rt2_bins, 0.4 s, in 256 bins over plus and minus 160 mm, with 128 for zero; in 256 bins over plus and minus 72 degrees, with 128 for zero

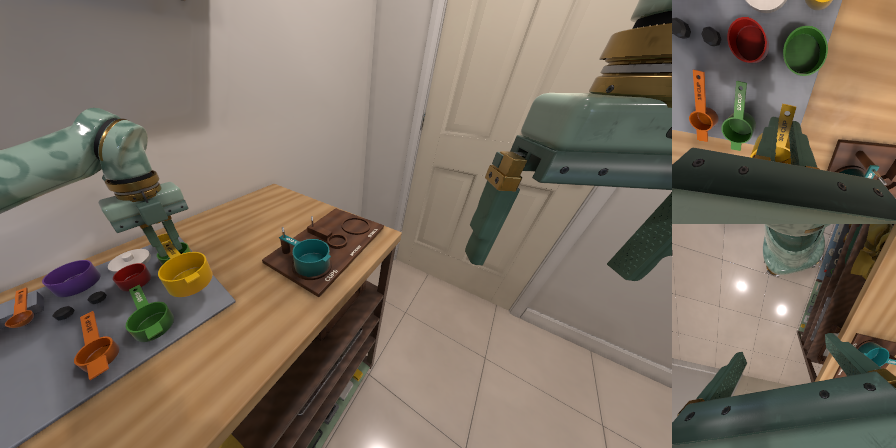R 384 -150 278, 0 0 -100, 0 100 0, 110. L 509 407 116, -1 -1 -100, 84 -55 0, 17. Base. Camera 209 13 409, 82 13 -55, 15 -99 0

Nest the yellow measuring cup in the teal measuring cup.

0 128 128 128 128 128 128 0 136 113 130 128 127 128 255 128 128 128
